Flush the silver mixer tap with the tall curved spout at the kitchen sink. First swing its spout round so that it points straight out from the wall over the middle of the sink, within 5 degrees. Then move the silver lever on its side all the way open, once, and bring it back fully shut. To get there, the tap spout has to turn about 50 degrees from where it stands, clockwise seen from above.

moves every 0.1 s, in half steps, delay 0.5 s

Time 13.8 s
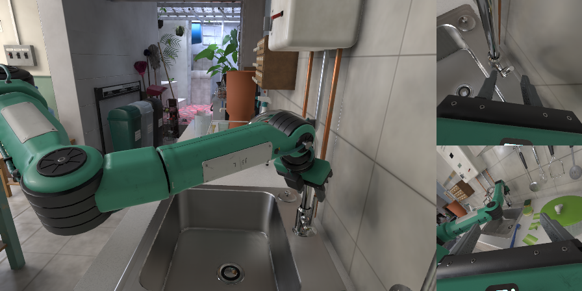C519 R394516249581516556548536420110e306587242 L557582393543581540568500427037e448547333

L505508506
L501502503
hold
hold
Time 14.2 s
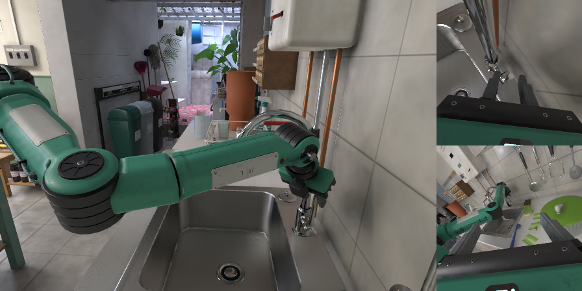C519 R394516250581516556548536420110e306587242 L561588396543581540568500427030e451549337

L497496501500500500470
hold
hold
hold
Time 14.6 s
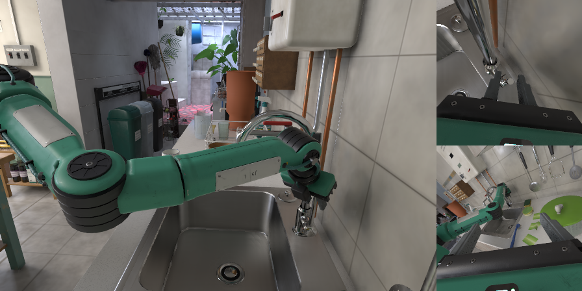C519 R394516249581516556548536420110e306587242 L563590397543581540568500427030e452551340

hold
L494498500496500492500
L489498501495500488500
L481500500493500481500
L472500502493500477500
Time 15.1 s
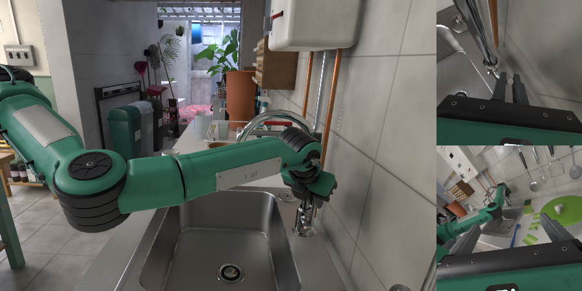C519 R394516249581516556548536420110e306587242 L563590397542581541568502427012e453551340

L466504502491500474500
L464506501493500475500
L461510502493498477500
L461514502495498477500
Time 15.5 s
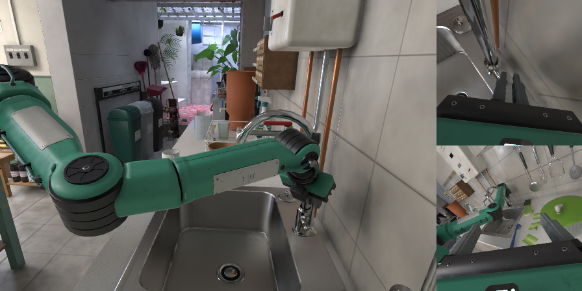C519 R394516249581516556548536420110e306587242 L562590398544579542568501427011e451552338

L459518504498500480500
L459522504499500483500
L461526504500498487500
L463526505502498492500
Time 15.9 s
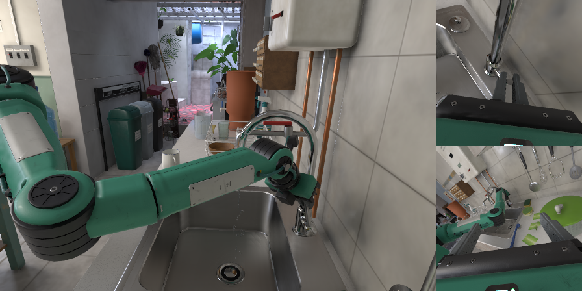C519 R394516249581516556548536420110e306587242 L557590398560570539566485426011e442557331

L469524505503498499500e477516495
L475520505503498503500
L477518505
hold
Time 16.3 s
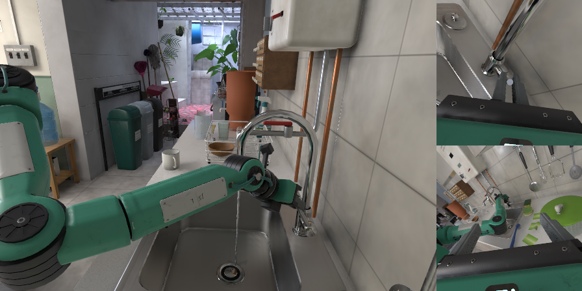C519 R395516250581516556548536420110e306587242 L552592398574556537560468427012e432566327

hold
hold
L479516506503494516500
L484512505502494520500
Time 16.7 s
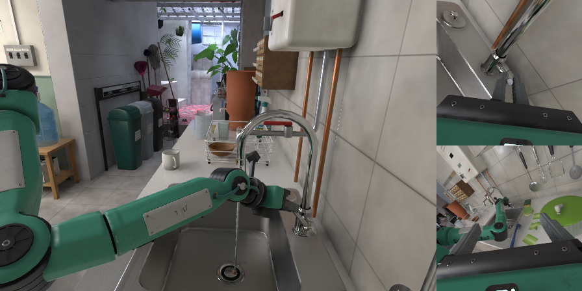C519 R394516249581516556548536420110e306587243 L549594398580548536556461427012e426573328

L492504504504496527500
L501498503504498533500
L511490504506498535500
L518486502506500533500
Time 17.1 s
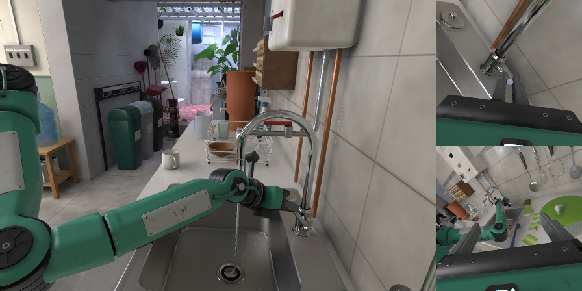C519 R394516249581516556548536420110e306587243 L549594398581547535555460427012e426573328

L522486503505500531500
L525486502506498527500
L527488502507496525500
L527490502509496526500
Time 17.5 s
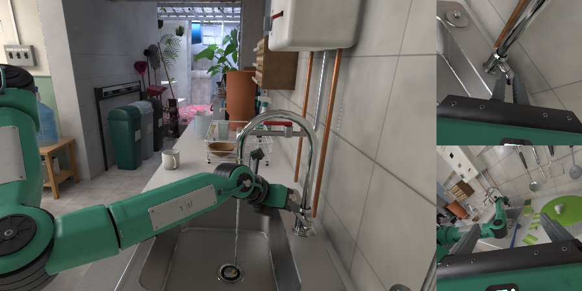C519 R394516249581516556548536420110e306587243 L550594398575555537560467428014e430567327

L527494502508496528500
L529494501507498525500
L531496501505500516500
L532498500504500508500
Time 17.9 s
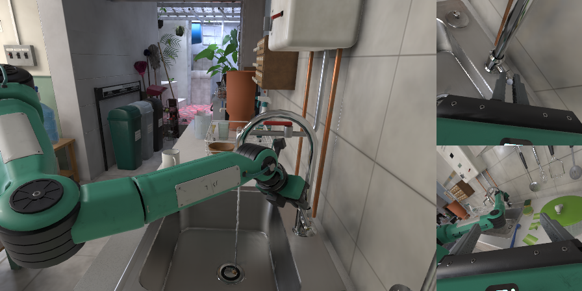C519 R394516249581516556548536420110e306587243 L554591398562570536565481426012e440556330

L530500499
L527500500498504493500
L521500498
hold
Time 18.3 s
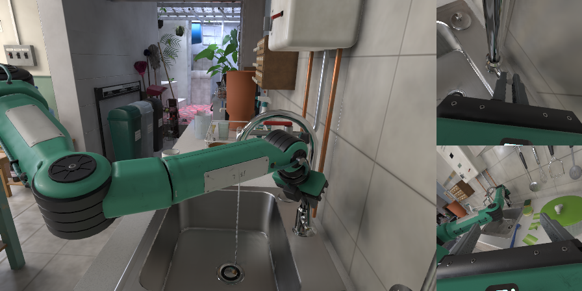C519 R394516249581516556548536420110e306587243 L560590397546580539568496427011e450550336

hold
hold
L521500498497502491527
hold
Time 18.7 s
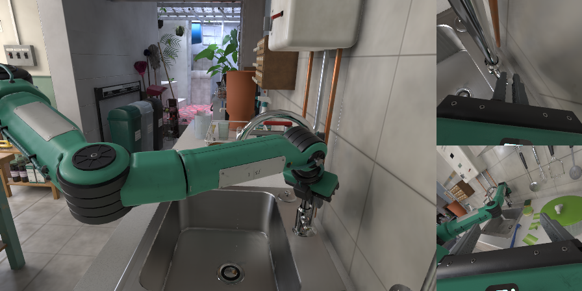C519 R393516249581516556549536420110e306587243 L562590397539582542569504428011e454549341

L511504504496502492500
hold
L490488497
L484478491
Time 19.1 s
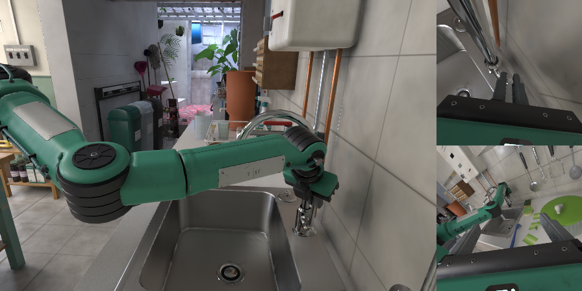C519 R393516249581516556549536420110e306587243 L562590397539582542569504428011e454549342

L476466482
L466448475
L458436468500500500517
L448432465
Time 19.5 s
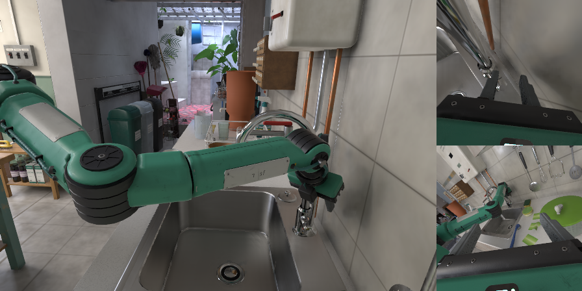C519 R395516250581516556548536420110e306587243 L566591397542581540568501427038e455549342

L440438464500500500522
L432442464
L433450466502498501519
L440456470
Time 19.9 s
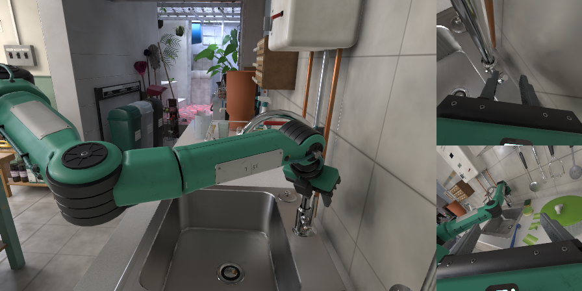C519 R394516250581516556548536420110e306587243 L562584394543581540568500427038e451546337

L452468479500500500518
L468478488
L481488494
hold
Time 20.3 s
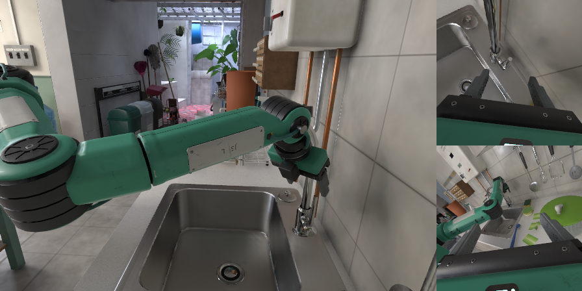C519 R394516249581516556548536420110e306587243 L550572386543581540568500427073e442540326

hold
hold
hold
hold
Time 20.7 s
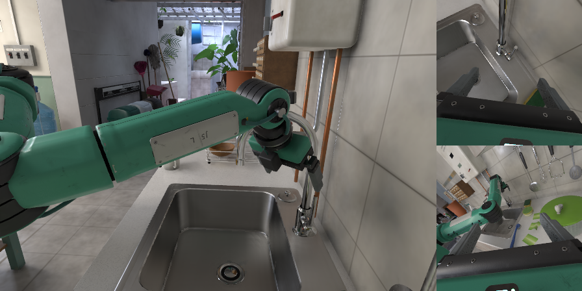C519 R394516249581516556548536420110e306587243 L540565381544581540568500427110e434538319

L499500502
hold
hold
hold
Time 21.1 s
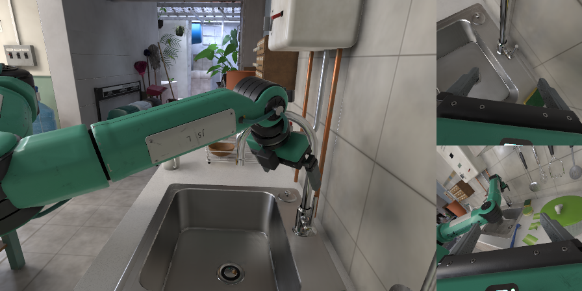C519 R394516249581516556548536420110e306587243 L539564381543581540568500427110e433538318

hold
hold
hold
hold
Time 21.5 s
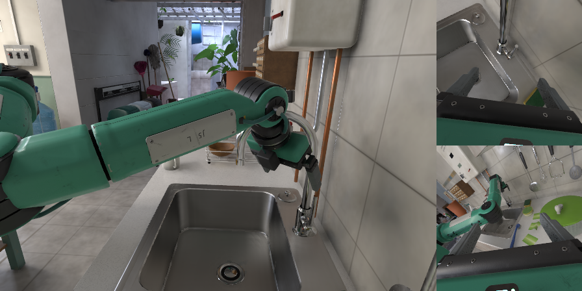C519 R394516249581516556548536420110e306587243 L539564381543581540568500427110e433538319

hold
hold
hold
hold
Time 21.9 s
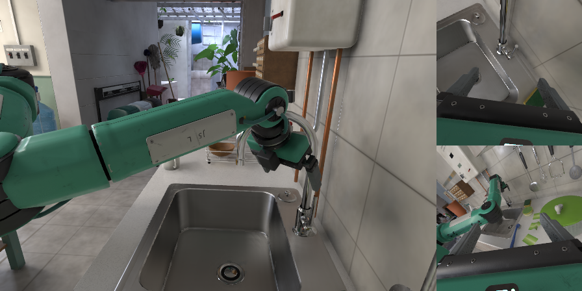C519 R394516249581516556548536420110e306587243 L539564381543581540568500427110e433538319

hold
hold
hold
hold
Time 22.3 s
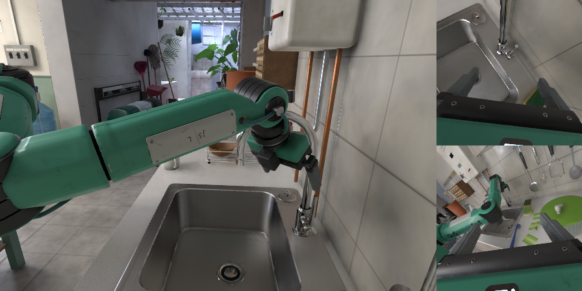C519 R394516249581516556548536420110e306587243 L539564381543581540568500427110e433538319

hold
hold
hold
hold
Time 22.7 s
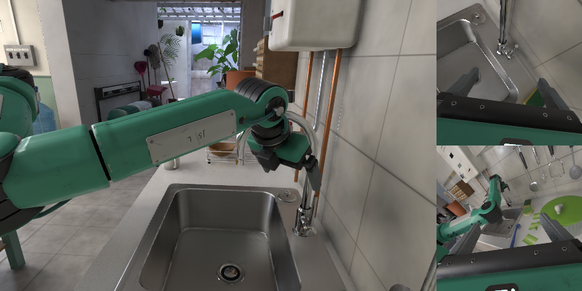C519 R394516249581516556548536420110e306587243 L539564381543581540568500427110e433538319

hold
hold
hold
hold
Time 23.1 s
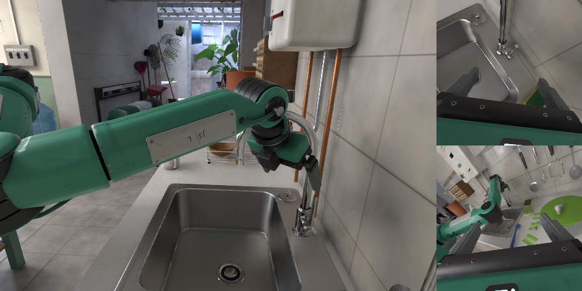C519 R394516249581516556548536420110e306587243 L539564381543581540568500427110e433538319

done
